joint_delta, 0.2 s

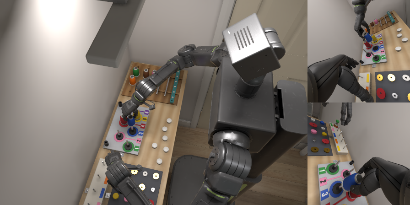R joints 39 37 -63 111 35 -62 29, 474 -61 161, -1 0 -100, 80 59 0, 19, tips 12 17 105, 12 59 105, 6 38 52, -9 36 47, -18 35 43. L joints 17 47 -26 115 63 -69 -19, 452 188 196, 0 0 -100, -57 82 0, 81, tips 13 10 103, 18 -89 104, 3 -89 105, -11 -90 102, -24 -88 86. Torso joints 819. Base. Camera 236 504 1201, 12 -54 -83, -98 -21 0

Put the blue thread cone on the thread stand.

R494498483478486528503485t501512498i502488497m500500500r500500500l500500500 B500500500
